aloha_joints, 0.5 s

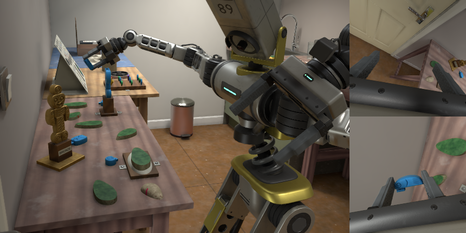R joints 96 100 -81 76 109 -47 39, 444 -671 222, 86 -8 -50, -49 -38 -79, 54. L joints 93 119 -43 125 -62 82 33, 278 411 315, 72 -14 -68, 14 -93 34, 110. Torso joints 406. Base. Camera 569 849 514, -31 -89 -33, -95 31 4
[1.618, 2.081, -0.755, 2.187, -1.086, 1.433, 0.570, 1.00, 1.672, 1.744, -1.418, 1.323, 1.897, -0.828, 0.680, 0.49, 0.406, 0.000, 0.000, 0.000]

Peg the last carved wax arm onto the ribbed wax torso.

[1.620, 2.080, -0.758, 2.187, -1.088, 1.433, 0.570, 1.00, 1.775, 2.032, -1.652, 1.596, 2.096, -0.422, 0.704, 0.40, 0.406, 0.000, 0.000, 0.000]
